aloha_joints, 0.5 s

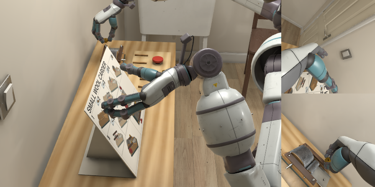R joints 137 21 -100 70 97 -50 8, 945 45 131, 1 0 -100, 75 67 1, 15, tips 21 39 153, 34 75 154, 9 75 154. L joints 13 57 71 140 38 -96 139, 470 671 353, 98 13 -15, 18 -92 36, 119, tips 21 13 152, 30 -130 154, 6 -130 154. Torso joints 292. Base. Camera -31 1420 923, 41 -73 -55, -87 -50 0
[0.230, 0.998, 1.241, 2.443, 0.660, -1.673, 2.432, 1.00, 0.021, 0.013, 0.152, 0.030, -0.130, 0.154, 0.006, -0.130, 0.154, 2.389, 0.373, -1.752, 1.230, 1.688, -0.877, 0.141, 0.13, 0.021, 0.039, 0.153, 0.034, 0.075, 0.154, 0.009, 0.075, 0.154, 0.292, 0.000, 0.000, 0.000]

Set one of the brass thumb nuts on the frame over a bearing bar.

[0.230, 0.998, 1.242, 2.444, 0.660, -1.673, 2.431, 1.00, 0.021, 0.013, 0.152, 0.030, -0.130, 0.154, 0.006, -0.130, 0.154, 2.366, 0.376, -1.755, 1.238, 1.666, -0.859, 0.150, 0.01, 0.022, 0.049, 0.150, 0.033, 0.069, 0.152, 0.009, 0.071, 0.152, 0.292, 0.000, 0.000, 0.000]
